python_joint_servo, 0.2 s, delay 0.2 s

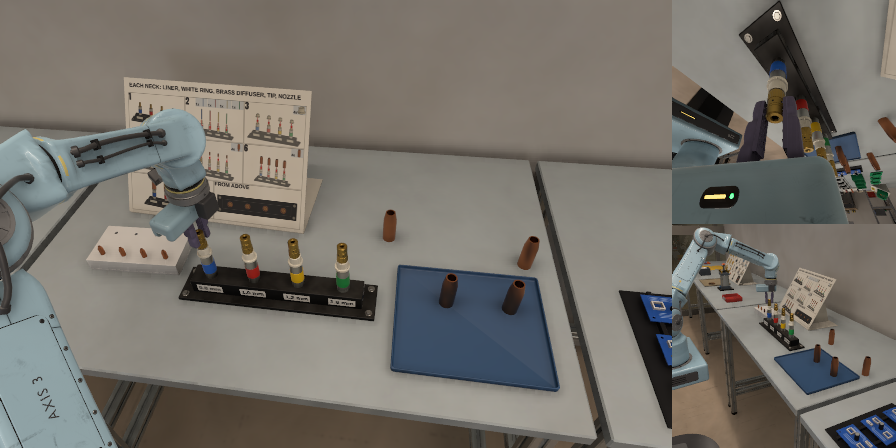R joints -43 44 -53 88 15 79 74, 601 113 147, -1 -1 -100, 92 -40 0, 17. Torso joints 505. Base. Camera 48 -173 717, 71 6 -70, 6 -100 -3
arm.servo_j([-0.753, 0.773, -0.921, 1.539, 0.253, 1.374, 1.292])
arm.gripper.move(0.017)
torso.move(0.505)
base.move(0.000, 0.000, 0.000)

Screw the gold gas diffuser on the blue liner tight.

arm.servo_j([-0.867, 0.901, -1.202, 1.574, 0.419, 1.524, 2.007])
arm.gripper.move(0.000)
